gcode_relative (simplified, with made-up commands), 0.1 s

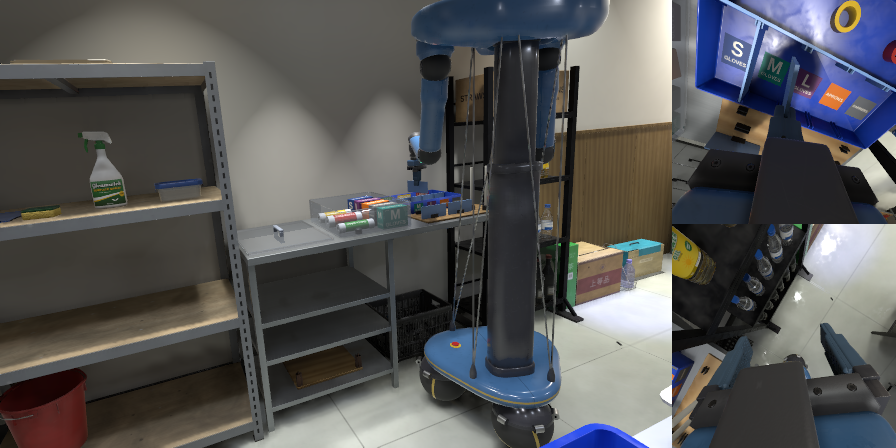R 433 -420 1054, 37 -21 -91, -50 -87 0, 94. L 535 176 948, -1 0 -100, 53 -85 -1, 3. Base. Camera -1512 728 1234, 97 -5 -22, -7 -99 -7

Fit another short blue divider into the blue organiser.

T2 G91 G1 X4.8 Y-0.1 Z-6.8 A0.1 B0.2 C-3.5 S0.0
